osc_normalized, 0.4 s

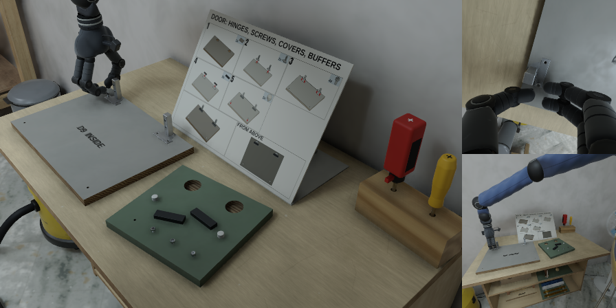R 902 130 43, 1 0 -100, -96 27 -1, 12, tips 0 -18 159, 15 16 160, -15 16 160. Base. Camera -70 -589 662, 76 28 -59, 33 -94 -1

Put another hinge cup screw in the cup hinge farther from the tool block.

[-0.022, -0.013, 0.297, 0.000, 0.000, 0.000, 0.79, 0.000, -0.013, 0.000, 0.000, 0.015, 0.001, 0.000, 0.011, -0.001, 0.000, 0.000, 0.000]
